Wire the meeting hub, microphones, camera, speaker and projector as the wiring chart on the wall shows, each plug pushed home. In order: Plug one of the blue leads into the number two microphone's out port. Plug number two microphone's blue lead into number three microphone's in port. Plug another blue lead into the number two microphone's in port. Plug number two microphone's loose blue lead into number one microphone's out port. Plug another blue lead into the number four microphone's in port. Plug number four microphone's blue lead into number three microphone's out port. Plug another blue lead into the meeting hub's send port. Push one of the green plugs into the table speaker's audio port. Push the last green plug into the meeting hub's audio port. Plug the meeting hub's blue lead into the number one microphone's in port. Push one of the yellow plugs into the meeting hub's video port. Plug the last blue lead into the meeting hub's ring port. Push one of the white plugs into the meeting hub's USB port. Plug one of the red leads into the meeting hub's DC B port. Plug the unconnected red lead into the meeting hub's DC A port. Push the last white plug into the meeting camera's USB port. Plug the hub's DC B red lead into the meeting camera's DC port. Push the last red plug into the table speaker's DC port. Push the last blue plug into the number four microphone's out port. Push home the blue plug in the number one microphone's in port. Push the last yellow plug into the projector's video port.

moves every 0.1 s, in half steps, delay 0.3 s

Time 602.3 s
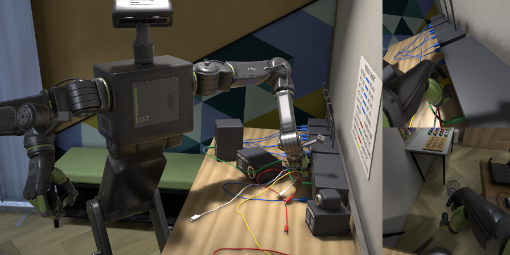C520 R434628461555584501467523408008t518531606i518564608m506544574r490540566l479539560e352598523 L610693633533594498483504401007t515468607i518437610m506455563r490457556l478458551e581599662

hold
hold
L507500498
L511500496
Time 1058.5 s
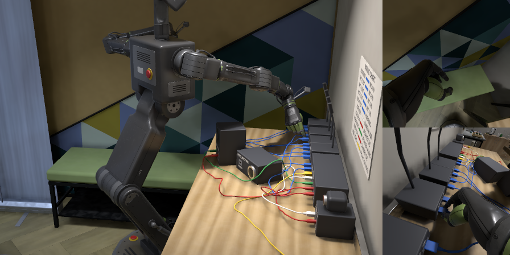C520 R630689731544589490476501403001t514536624i516560625m506545562r490542556l478542551e573618706 L497628852550583477493478403010t515471624i515436625m506456574r490459566l479461560e397600829

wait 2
R514494493500502497500
R515494495500504497500
R515496495500504497500
R517496493t512540477i511456472
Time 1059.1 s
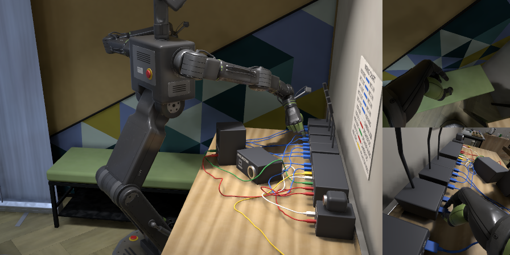C520 R630689731543590490476501403001t514536623i516560625m506545562r490543556l478542551e573618706 L497628852550583477493478403010t515471624i515436625m506456574r490459566l479461560e397600829

R515496492500502497500
hold
hold
R515496492
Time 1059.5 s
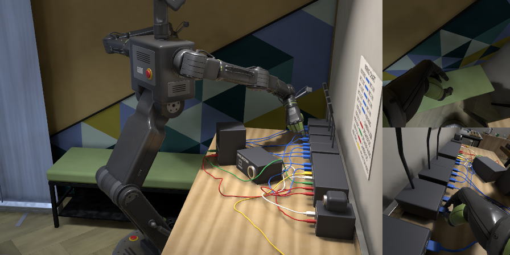C520 R631689731543590489473501404000t512538623i515562625m506545562r490543556l478542551e571619709 L497628852550583477493478403010t515471624i515436626m506456574r490459566l479461560e397600829

R517496493500502497500
R518496492t513538477i511455471
R518494492t509539476i510455472
hold
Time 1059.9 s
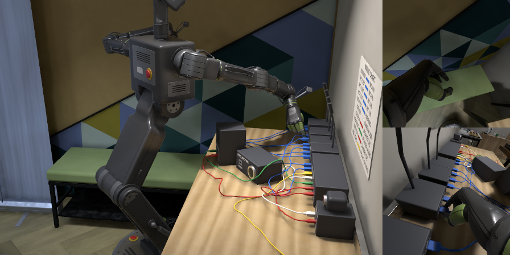C520 R631689731543590488472501404000t512538623i515562626m506545562r490543556l478542551e570619710 L497628852550583477493478403010t515471624i515436625m506456574r490459566l479461560e397600829

hold
hold
R512496492500500497500
hold
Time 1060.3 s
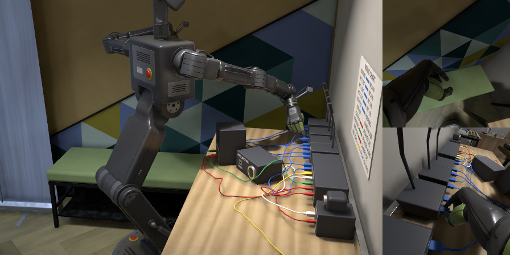C520 R631689731543590488471501404000t509540622i515563625m506545562r490543556l478542551e569620713 L497628852550583477493478403010t515471624i515436626m506456574r490459566l479461560e397600829

hold
R507496495500494494500t513536479i510455474
R500498494499488492500t513534481i510457476
R494498495499486492500t512532482i509458477
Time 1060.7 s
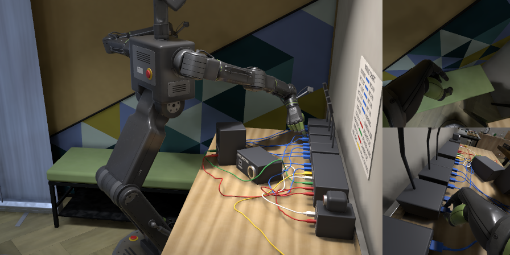C520 R631689731543590487471501404000t509540622i515563626m506545562r490543556l478542551e568620714 L497628852550583477493478403010t515471624i515436626m506456574r490459566l479461560e397600829

R490498496499486492500t511532483i509459479
R491498498t509532483i508460479
R493498499501496498500t508531484i508461480
hold
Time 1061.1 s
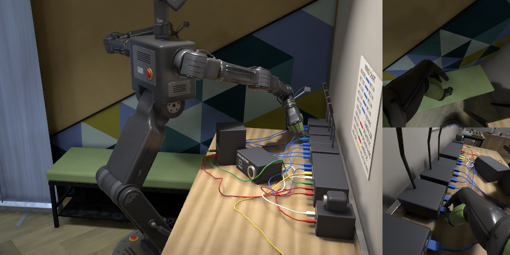C520 R631689731547588490476501403000t511539622i515563626m506545562r490543556l478542551e573618706 L498628852550583477493478403010t515471624i515436626m506456574r490459566l479461560e397600829

hold
Ri507462481
Ri507463481
Rt506525489i505471488
